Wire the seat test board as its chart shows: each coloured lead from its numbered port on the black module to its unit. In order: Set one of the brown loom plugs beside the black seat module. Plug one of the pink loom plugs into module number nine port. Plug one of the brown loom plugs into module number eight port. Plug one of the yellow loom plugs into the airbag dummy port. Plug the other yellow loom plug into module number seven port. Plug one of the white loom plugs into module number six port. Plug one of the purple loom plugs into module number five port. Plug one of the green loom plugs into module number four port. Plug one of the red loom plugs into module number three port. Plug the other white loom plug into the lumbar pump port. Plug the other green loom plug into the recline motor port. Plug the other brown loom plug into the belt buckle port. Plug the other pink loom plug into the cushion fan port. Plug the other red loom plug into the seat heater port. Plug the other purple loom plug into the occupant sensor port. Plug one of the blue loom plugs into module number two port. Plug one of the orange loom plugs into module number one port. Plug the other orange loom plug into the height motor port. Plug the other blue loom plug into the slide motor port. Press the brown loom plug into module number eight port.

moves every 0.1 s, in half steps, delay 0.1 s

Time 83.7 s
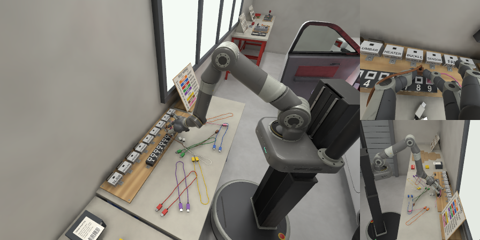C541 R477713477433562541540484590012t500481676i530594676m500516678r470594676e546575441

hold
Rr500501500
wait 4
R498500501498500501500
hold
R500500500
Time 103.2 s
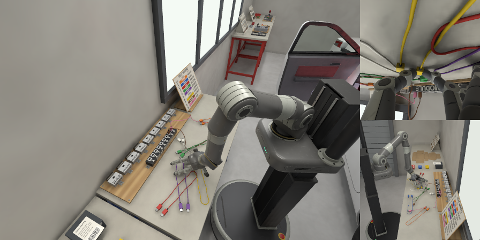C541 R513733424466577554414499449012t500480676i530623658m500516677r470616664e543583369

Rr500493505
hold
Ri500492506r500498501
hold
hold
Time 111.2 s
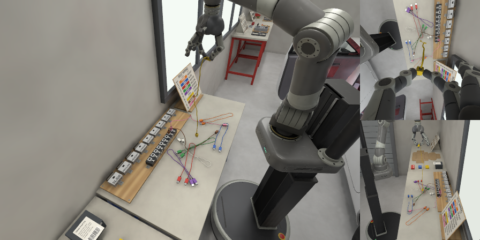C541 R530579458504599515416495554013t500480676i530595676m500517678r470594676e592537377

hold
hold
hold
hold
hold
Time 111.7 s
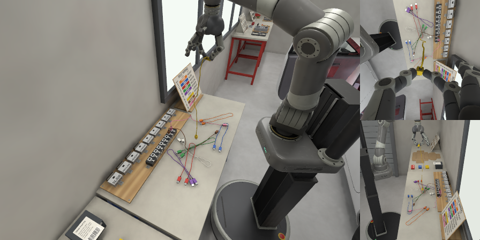C541 R530579458504599515416495554013t500480676i530595676m500517678r470594676e592537377

hold
hold
hold
hold
hold
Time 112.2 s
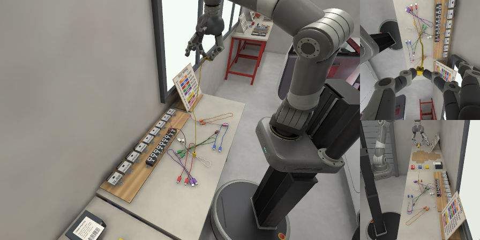C541 R530579458504599515416495554013t500480676i530595676m500517678r470594676e592537377

hold
hold
hold
hold
hold
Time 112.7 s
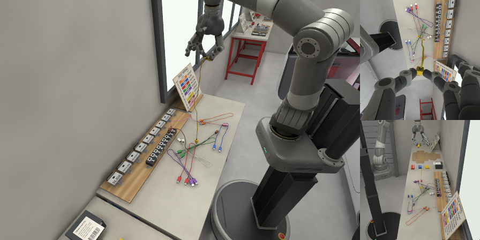C541 R530579458504599515416495554013t500480676i530595676m500517678r470594676e592537377

hold
hold
hold
hold
hold
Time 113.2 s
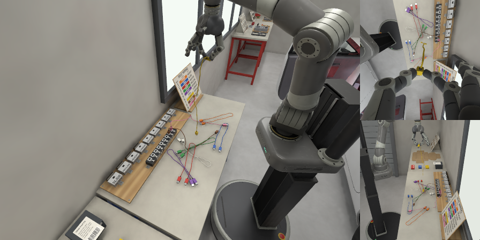C541 R530579458504599515416495554013t500480676i530595676m500517678r470594676e592537377

hold
hold
hold
hold
hold
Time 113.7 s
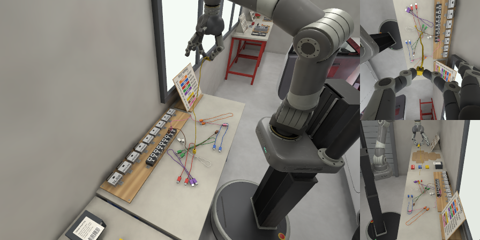C541 R530579458504599515416495554013t500480676i530595676m500517678r470594676e592537377

hold
hold
R502500524
R503502554500502503500
R506508590499512511500e481494549
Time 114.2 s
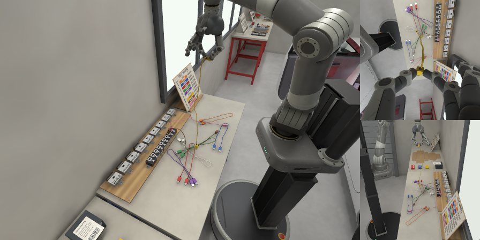C541 R530579458504599515416495554013t500480676i530595676m500517678r470594676e591537379

R507518613498524520500m500489496r500501500e490488564
R504546607496528524500t500508497m500487495e502486560
R499576588499530527500t500510496m500485494e494496533
R493602558500532528500t500511496m500483493e482508499
R485616530500530528500t500512495m500481492e475514482
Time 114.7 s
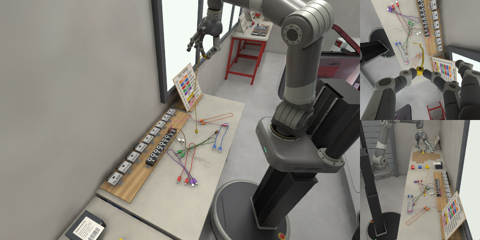C541 R531589486490599512431485570013t500480676i530595676m500516678r470595676e588534394

R482620522501530527500t500514494m500480491
R479622528499532527500
R472620533499532527500
R468618536500532528500t500513495e454520514
R465616536500532528500e448526522
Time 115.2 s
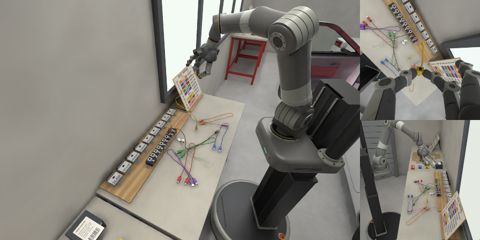C541 R525622495471595514459474588012t500481676i530595676m500516677r470595676e579538394

R465612536500532526500e447528530
R463612537500532526500e446532536
R463610537500530526500e442540539
R459608538499530527500e433552541
R450606540499532527500e426566539
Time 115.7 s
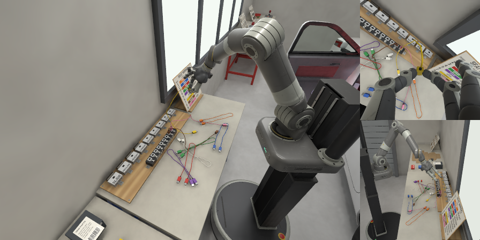C541 R515651504456587522490471595012t500481676i530595676m500516677r470595676e563548404

R437596546499532527500e421580533
R425584550499532527500
R415574551499532527500
R408566551500532526500
R405566551500532526500
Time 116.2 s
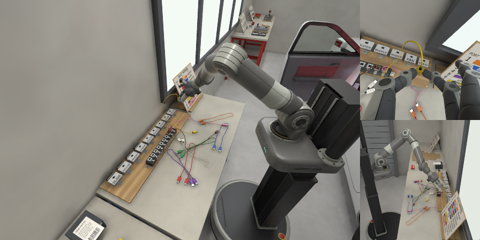C541 R495678519444575536528477593012t500481676i530595676m500516677r470595676e542570414

R409570550499532527500
R431586545499524521500
R457602542503514513500
R480596542
R498580542
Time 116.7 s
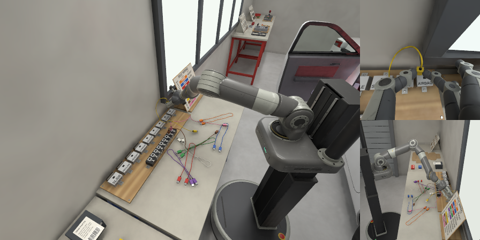C541 R474701533441565548553486584012t500481676i530595676m500516677r470595676e530599420

R506552536501500502500
R506530526
R504514515t500512496m500483493
Rt500509497m500486495r500499501
hold
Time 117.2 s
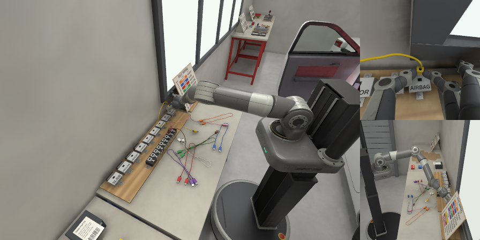C541 R475714542440564549553486583012t500481676i530595676m500516677r470595676e529612428

hold
Rt500510496
hold
hold
hold
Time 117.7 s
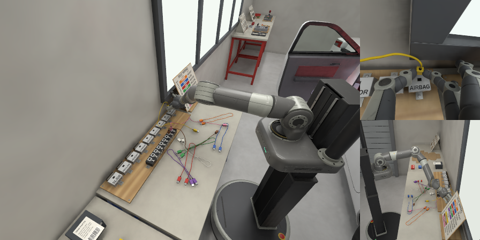C541 R475714542440564549554486583013t500480676i530595676m500516678r470594677e528612428

hold
hold
hold
R507504499503494497500
R513506500505488493500
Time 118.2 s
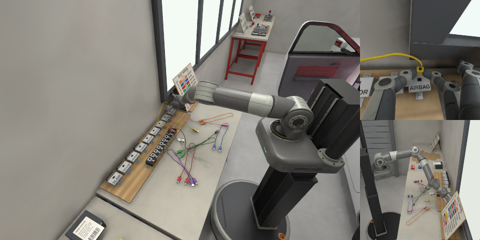C541 R475714542440564549554486583012t500480676i530595676m500516678r470594677e528612428

R516508500505486493500
R516510500506488495500t500508497m500488496
R510512500503492497500t500507497m500490496
R503512500t500508497m500488495r500501499
R501512502500498500500t500507497i500499500m500490496
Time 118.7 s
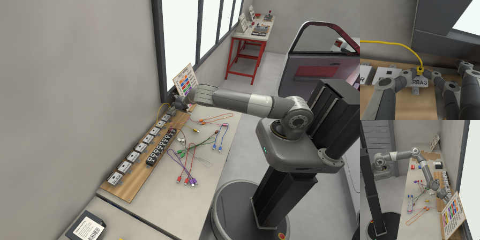C541 R478716542439564546544480587013t500480676i530595676m500516678r470594677e528616429

R500510500500498500500t500509497m500488496
R500508500500498500500t500510496m500486494
R500508500500498500500i500501500
R500510500t500506498m500491497
R500510500
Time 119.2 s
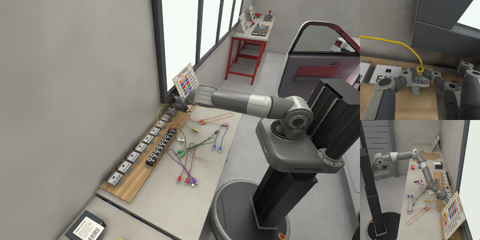C541 R478719542438564545542480588012t500480676i530594676m500516677r470594676e528618430

Rt500508497m500489496
Rt500509497m500486495
Rt500510496m500484494
Rt500511496m500482493
Rt500513495m500481492
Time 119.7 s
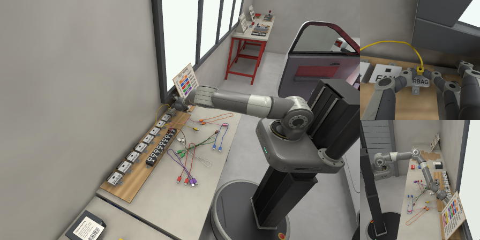C541 R478720542437564545542480588013t500481676i530595677m500516678r470594676e528619430

Rm500480492
R500506500t500516493i500501499m500476489r500501500
R498512501t500522490m500467483
R500520503t500523489m500466482
R500524503t500523490r500499500
R500526503t500522490i500499500
R498530504
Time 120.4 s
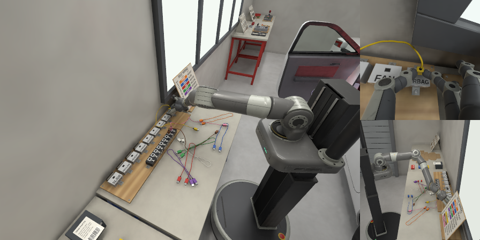C541 R478721542437564545542480588011t500482675i530595676m500516677r470595676e528620431

R498530504
R498526504
hold
hold
hold
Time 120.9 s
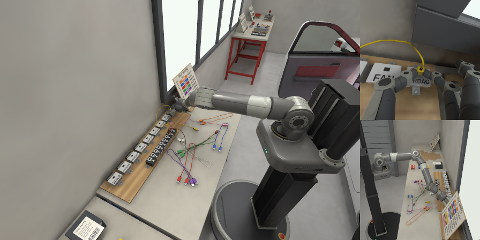C541 R478722542437563545542480588011t500482674i530594676m500517677r470594676e529622431

hold
R497522503
R498512501
R500500500t500516494m500473488
R500498500t500506498m500490497
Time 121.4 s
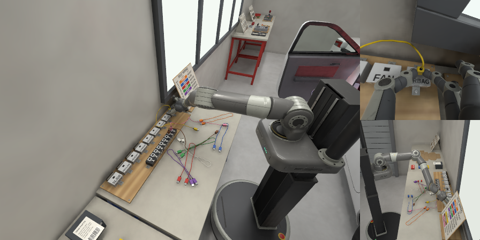C541 R478722542437564544542480588011t500482674i530594676m500517677r470594676e529621431

R500498497t500499500m500501500
R503494487m500501500
R507486477t500501499m500499499
R506478459t500499500m500498499
R503474443t500497500i500504498m500501499r500504498
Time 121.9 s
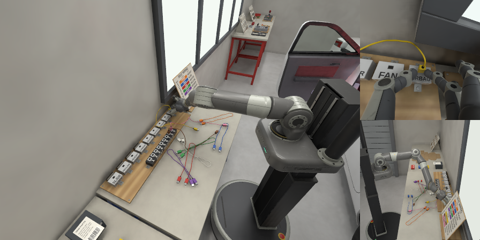C541 R480720539438564545542480588015t500482674i530594676m500520678r470594676e528618429

R494476423500498500500i500509496r500509496
R490474415t500496501i500519490r500519490
R509454438t500496501i500517490m500502500r500520488
R533434468497500497500i500516490r500517488
R542434482493500485500i500513491r500512491
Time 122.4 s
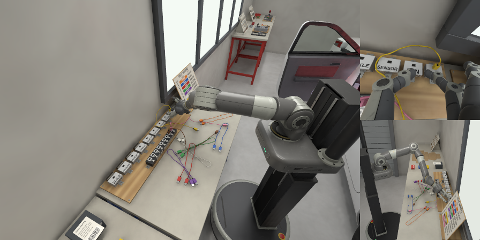C541 R481710521438564544542479589021t500477675i530612667m500521678r470614666e527608411

R540444483487500472500i500510492r500508493
R537456483485500466500r500505496
R536468487486500467500i500503497e544402532
R532474489488498469500i500503497r500504496e537426527
R530476489488498469500i500503497r500502498e520464502
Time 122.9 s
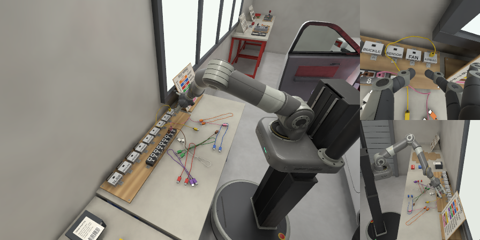C541 R491698516454580538537479590023t500476675i530620661m500522678r470622659e535582413

R534482485486500467500i500503497r500502498e499500480
R540486483487500464500i500503497r500503497e485524469
R545488482484500461500i500503497e478540469
R552492478482500455500e479542481
R557500475480498450500i500506494e482542499
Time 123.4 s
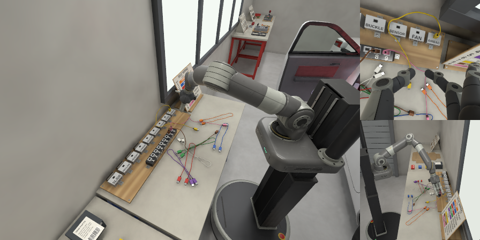C541 R503694510485596525529481594023t500476675i530618663m500522678r470622659e535582408

R558512473478498448500i500507494e480548516
R556526477477500449500e477560529
R548544479476500448500i500503497e477572544
R539558484476500448500i500503497e478588559
R528566490477500449500
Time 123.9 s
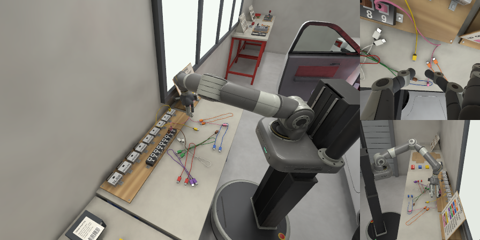C541 R518701502530595504520489597023t500476675i530623659m500522678r470622659e530596412

R519570492477500452500i500502498
R510568497480500460500
R503562500483500470500
R502548499490500485500
R503532500
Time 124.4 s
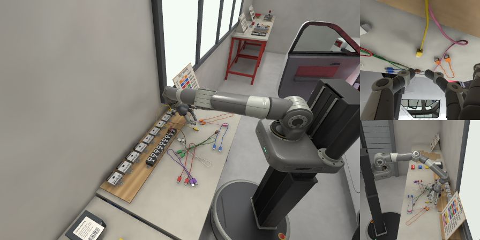C541 R523718501563577489518499598023t500476675i530625657m500522678r470622659e529623432

R500514500
hold
hold
R500500500500500500500
hold
hold
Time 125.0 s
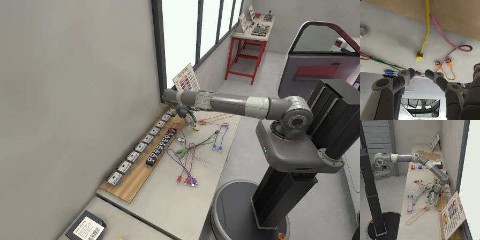C541 R523721501563577489518500598023t500476675i530625657m500522678r470622659e529627434

R500502500
R502512499
R502524499500498500500
R502534499500496500500
R502538499500496500500
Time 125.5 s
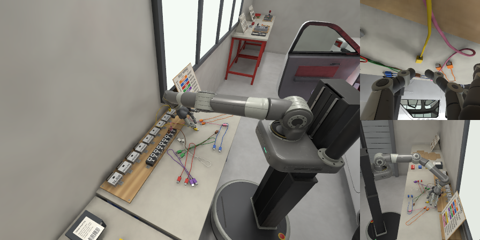C541 R523724501563577489517500598023t500476675i530625657m500522678r470622659e529629434

R502534499
R500530500
R500522500
R500514500
R500508500
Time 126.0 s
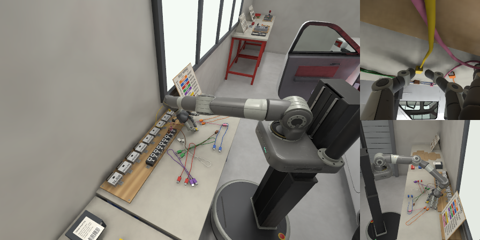C541 R523732500564576490516500599023t500476675i530625657m500522678r470622659e530635436

hold
hold
Rt500504500m500496500r500502498
hold
hold
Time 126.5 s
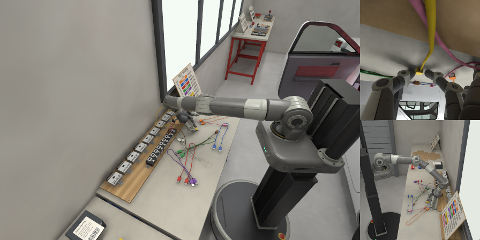C541 R523733500564577490516500599021t500477676i530625657m500521678r470622659e531635436

Rt500504500m500496500
Rt500504500m500496500
Rt500502499m500497499
Rt500508497i500495504m500489496r500500499
Rt500513495i500493506m500481492r500496503
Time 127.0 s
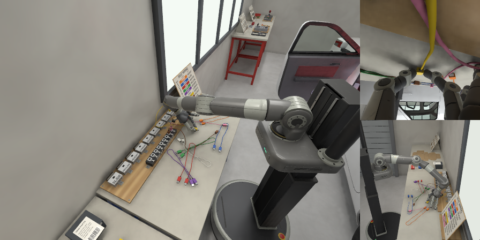C541 R523733500564577490516500599015t500479676i530625657m500518678r470621660e531635436

Rt500514495i500493506m500480492r500493505
Ri500492506r500494505
Ri500492506r500496503
Ri500492506
Ri500492506r500498501
